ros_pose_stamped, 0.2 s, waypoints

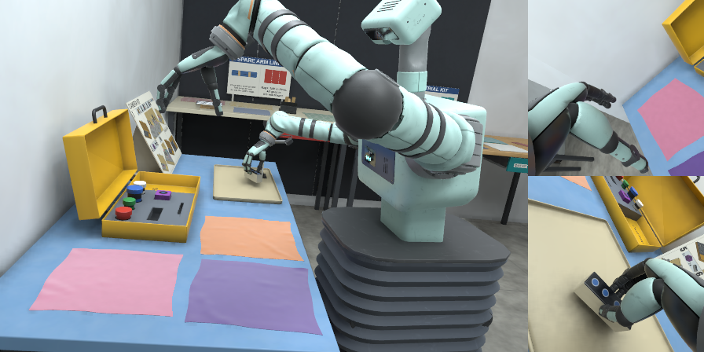R 290 -591 53, 0 0 -100, 91 41 0, 20, tips 13 24 104, 17 56 105, 3 56 105. L 548 153 372, 0 0 -100, -100 0 0, 81, tips 13 10 103, 18 -89 104, 3 -90 105. Base. Camera 566 955 488, -19 -94 -28, -98 17 11
right_pose: {position: {x: 0.2902, y: -0.5910, z: 0.0526}, orientation: {x: 0.544, y: 0.839, z: 0.002, w: 0.001}}
right_gripper: {position: 0.0202}
right_thumb: {thumb_x: 0.0133, thumb_y: 0.0235, thumb_z: 0.1040}
right_index: {index_x: 0.0168, index_y: 0.0563, index_z: 0.1049}
right_middle: {middle_x: 0.0032, middle_y: 0.0563, middle_z: 0.1048}
left_pose: {position: {x: 0.5480, y: 0.1525, z: 0.3717}, orientation: {x: 0.707, y: -0.707, z: -0.001, w: 0.000}}
left_gripper: {position: 0.0806}
left_thumb: {thumb_x: 0.0127, thumb_y: 0.0103, thumb_z: 0.1033}
left_index: {index_x: 0.0178, index_y: -0.0890, index_z: 0.1043}
left_middle: {middle_x: 0.0034, middle_y: -0.0895, middle_z: 0.1053}
base: {forward: 0.0000, left: 0.0000, turn_left: 0.000}

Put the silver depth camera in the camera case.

right_pose: {position: {x: 0.2974, y: -0.5819, z: 0.1132}, orientation: {x: 0.547, y: 0.837, z: -0.001, w: -0.001}}
right_gripper: {position: 0.0055}
right_thumb: {thumb_x: 0.0153, thumb_y: 0.0472, thumb_z: 0.0946}
right_index: {index_x: 0.0167, index_y: 0.0400, index_z: 0.0991}
right_middle: {middle_x: 0.0037, middle_y: 0.0481, middle_z: 0.1019}
left_pose: {position: {x: 0.5479, y: 0.1532, z: 0.3717}, orientation: {x: 0.707, y: -0.707, z: 0.000, w: 0.000}}
base: {forward: 0.0007, left: 0.0008, turn_left: 0.000}
